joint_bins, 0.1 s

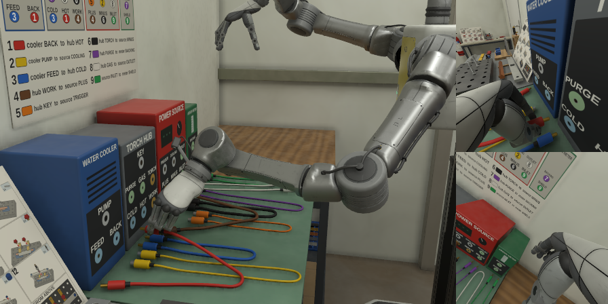R joints 95 42 -50 89 -113 100 -120, 636 -32 451, 0 0 -100, 100 0 0, 104, tips 9 -10 133, 25 112 135, 7 113 135, -11 113 131. L joints 26 46 -25 86 9 -82 120, 711 532 67, 47 -5 -88, -7 -100 2, 1, tips 17 -38 134, 17 -64 135, 7 -47 71, -11 -45 63. Torso joints 740. Base. Camera 339 1410 507, 21 -94 -27, -97 -22 0

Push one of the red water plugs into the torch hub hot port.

128 128 128 128 128 128 128 255 128 128 128 128 128 128 128 128 128 128 128 128 131 122 125 132 123 117 133 0 128 128 128 128 128 128 128 128 128 128 127 127 129 128 128 128
